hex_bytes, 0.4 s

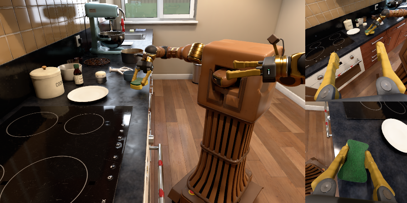R -78 389 1015, -32 60 -73, -91 0 40, 39. L 270 212 658, -84 22 49, 50 -4 87, 100. Camera 1350, 0 45 89, 100 1 0

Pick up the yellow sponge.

A825639CE7948078679F1800800800800800800000
